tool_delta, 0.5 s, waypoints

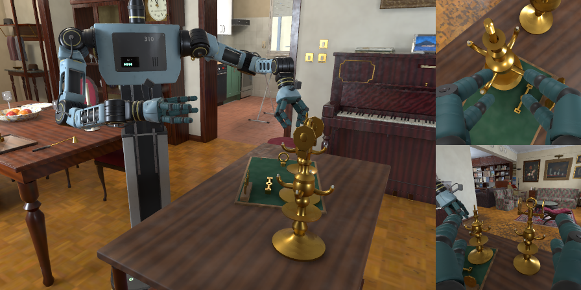R -78 190 886, 100 -6 -5, -5 0 -100, 112, tips 19 -66 131, 19 66 131, -19 66 131, -19 -66 131. L 272 286 1090, 14 86 -49, -96 0 -27, 37, tips 19 26 131, 19 -26 131, -19 -26 131, -19 26 131. Base. Camera 570, 0 32 95, 100 0 0

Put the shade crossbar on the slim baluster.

R500501500500500500500t500500500i500500500m500500500r500500500 L347558655494499509500t500500500i500500500m500500500r500499500 B500500500
